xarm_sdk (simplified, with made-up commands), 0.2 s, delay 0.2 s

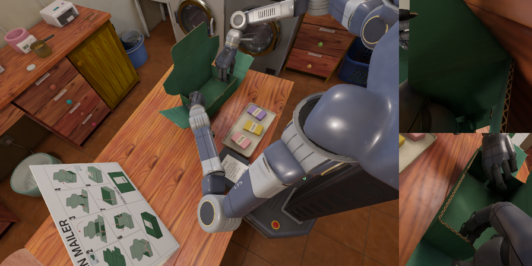R 518 -113 870, -8 0 -100, 0 100 0, 25, tips 15 27 125, 24 67 125, 7 67 125, -10 40 63, -22 39 56. L 567 114 859, 84 5 -54, -6 100 -1, 0, tips 14 -37 124, 24 -49 125, 6 -50 125, -10 -43 56, -22 -42 51. Base. Camera 121 453 1550, 39 -31 -87, -75 -65 -10
right.set_servo_cartesian([518.0, -113.1, 869.8, 179.9, -4.9, -179.8])
right.set_gripper_position(221)
right.move_thumb(15.4, 27.2, 124.6)
right.move_index(23.7, 66.9, 125.2)
right.move_middle(6.8, 67.4, 125.0)
right.move_ring(-9.7, 40.2, 62.9)
right.move_little(-21.7, 39.0, 56.3)
left.set_servo_cartesian([567.5, 114.1, 859.0, -179.3, 57.1, -176.0])
left.set_gripper_position(0)
left.move_thumb(14.0, -37.1, 123.8)
left.move_index(23.5, -49.5, 124.9)
left.move_middle(6.4, -49.7, 125.3)
left.move_ring(-10.1, -43.3, 55.8)
left.move_little(-22.0, -42.3, 50.8)
base.move(0.0, 0.0, 0.0)

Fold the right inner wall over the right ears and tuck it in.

right.set_servo_cartesian([516.9, -109.3, 888.1, 178.2, -4.3, -180.7])
right.set_gripper_position(222)
right.move_thumb(15.4, 26.4, 124.2)
right.move_index(23.6, 67.0, 125.2)
right.move_middle(6.7, 67.2, 125.0)
right.move_ring(-9.7, 40.4, 65.9)
right.move_little(-21.1, 39.0, 59.2)
left.set_servo_cartesian([566.5, 115.4, 847.1, -180.4, 60.0, -177.1])
left.set_gripper_position(3)
left.move_thumb(17.7, -60.1, 113.8)
left.move_index(20.6, -39.1, 120.1)
left.move_middle(4.9, -37.9, 118.1)
left.move_ring(-10.4, -42.7, 56.1)
left.move_little(-21.5, -41.8, 51.1)
